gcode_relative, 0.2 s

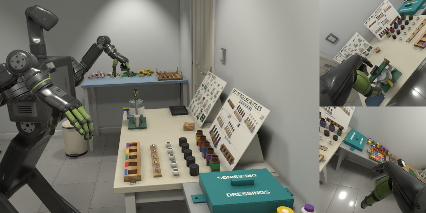R 363 -425 313, -1 0 -100, 100 0 -1, 96, tips 15 -12 123, 21 106 124, 4 106 125, -13 107 122, -28 104 102. L 219 485 315, 1 -1 -100, -100 5 -1, 47, tips 15 -4 124, 15 -89 125, 6 -43 74, -10 -40 65, -22 -39 59. Base. Camera 758 -1120 597, -19 94 -28, 98 19 -3

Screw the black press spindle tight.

T1 G91 G1 X-1.0 Y-0.4 Z0.2
T2 G91 G1 X-32.3 Y-11.6 Z9.9 A0.1 B-0.1 C8.0 S47.3
